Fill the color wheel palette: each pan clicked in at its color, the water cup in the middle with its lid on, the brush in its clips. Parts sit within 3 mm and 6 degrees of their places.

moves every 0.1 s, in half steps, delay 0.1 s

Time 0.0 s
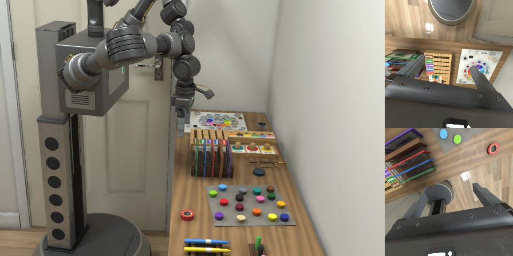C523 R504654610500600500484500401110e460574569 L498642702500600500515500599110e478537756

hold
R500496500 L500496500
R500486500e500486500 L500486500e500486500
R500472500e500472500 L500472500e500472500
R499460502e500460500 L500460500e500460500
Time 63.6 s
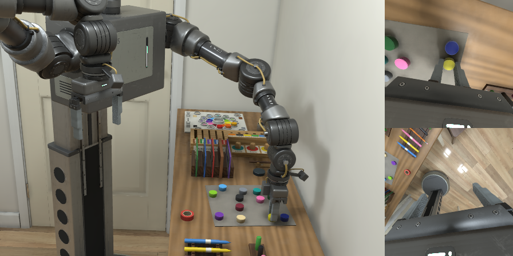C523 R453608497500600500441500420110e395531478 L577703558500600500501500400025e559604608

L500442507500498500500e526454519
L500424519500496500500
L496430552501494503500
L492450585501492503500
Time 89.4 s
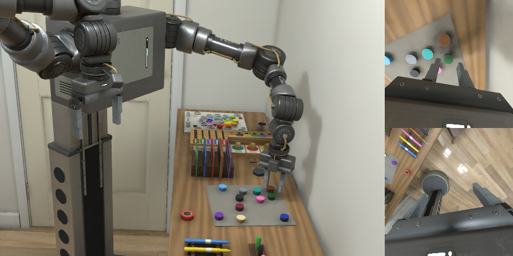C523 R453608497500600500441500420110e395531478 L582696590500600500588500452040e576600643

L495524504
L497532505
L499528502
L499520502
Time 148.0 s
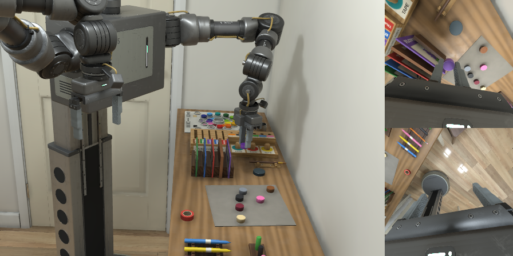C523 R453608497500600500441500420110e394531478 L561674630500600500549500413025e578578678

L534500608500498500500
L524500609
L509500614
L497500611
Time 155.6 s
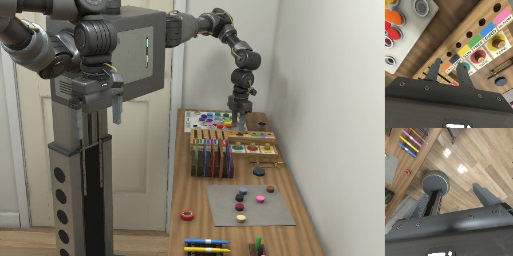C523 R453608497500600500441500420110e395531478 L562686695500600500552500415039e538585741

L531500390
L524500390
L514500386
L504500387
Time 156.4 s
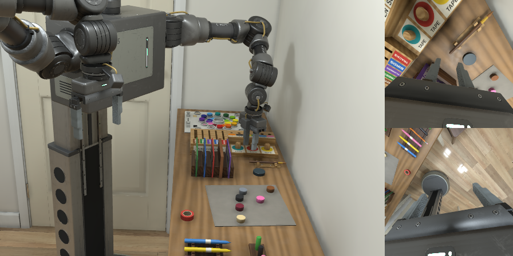C523 R453608497500600500441500420110e395531478 L568687649500600500552500415039e572585700

L488500387
L490500388
L494500388e518500388
L501500388e510498386
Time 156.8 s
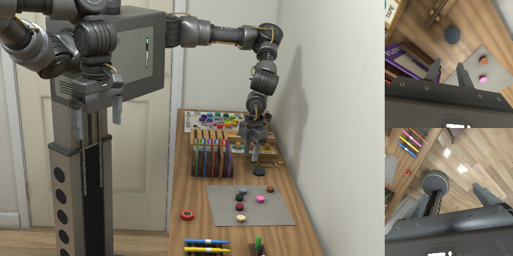C523 R453608497500600500441500420110e395531478 L566687625500600500552500415039e578588676

L510498389
L518500388
L525504391
L527512399
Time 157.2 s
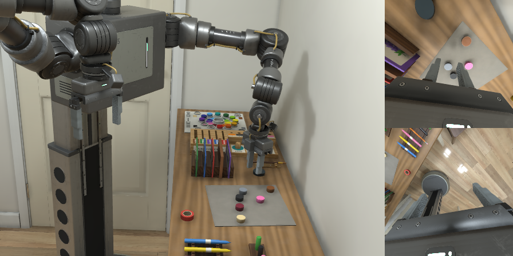C523 R453608497500600500441500420110e395531478 L567687601500600500552501415039e579588653

L520526426
L512540454
L507538481
L502528497
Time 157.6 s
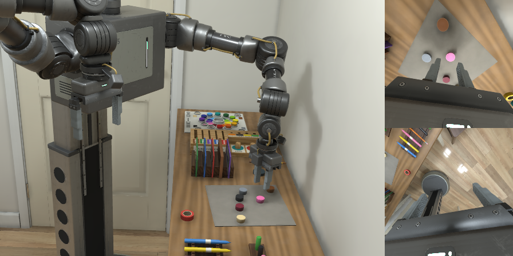C523 R453608496500600500441500420110e395531478 L571692585500600501552501415039e575592637

L501516503
L501510503
hold
hold
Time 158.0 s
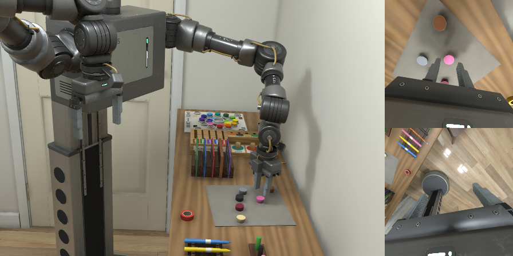C523 R453608497500600500441500420110e395531478 L571696584500600500552500415039e575595636

hold
hold
L498512499
L498524499
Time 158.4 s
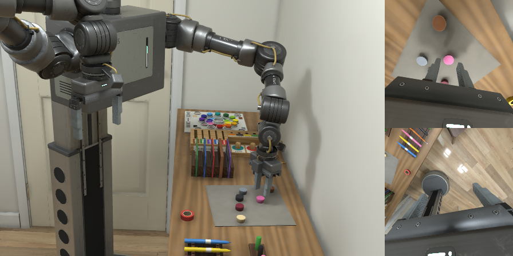C523 R453608497500600500441500420110e395531478 L572696584500600500552500415039e575595636

L497530501
L500528500
L500520500
L500512500
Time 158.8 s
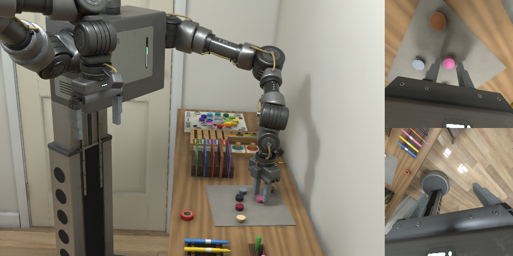C523 R453608497500600500441500420110e395531478 L571702584500600500552500415039e574599635

hold
hold
L500500500500500500460
hold
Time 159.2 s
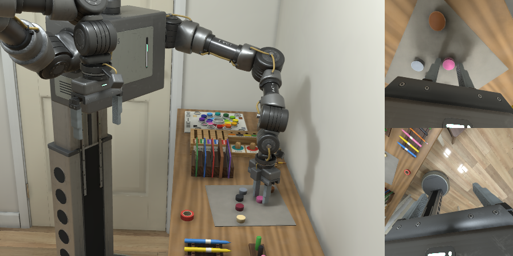C523 R453608497500600500441500420110e395531478 L571703584500600500552500415039e573600635

hold
hold
hold
hold
L500486500e503484499
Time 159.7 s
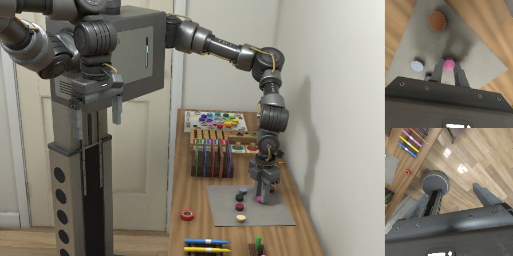C523 R453608497500600500441500420110e395531478 L571703584500600500552500415025e573600635

L499468502
L499442506500498500500
L494426517500496500500
L487430548500494500500
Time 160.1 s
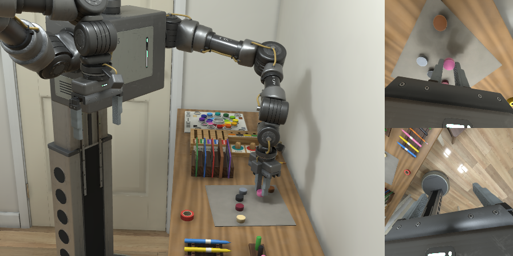C523 R453608497500600500441500420110e395531478 L571695585500600500553500415025e575595636

L478448581502492501500
L475470600502492501500
L476484607500490500500e511484596
L481494611499490502500e505486602
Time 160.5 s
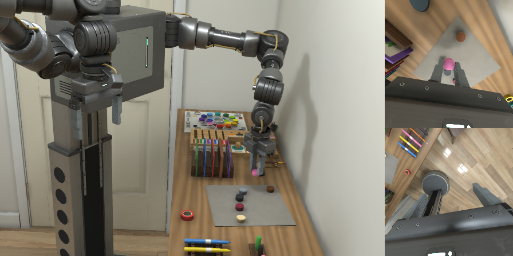C523 R453608497500600500441500420110e395531478 L567685602501600500557500418025e579588651

L486494609501492503500e498494605
L495496610502492501500e492496608
L504500611500490500500e484494613
L510500610500490500500e477492613
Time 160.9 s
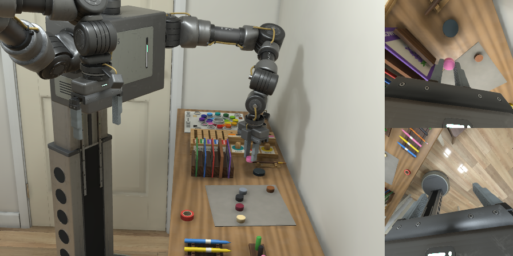C523 R453608497500600500441500420110e394531478 L565684625500600500563500422025e579586674

L511500611500490500500
L512500609502492501500
L511500611502492501500
L508500609500490500500
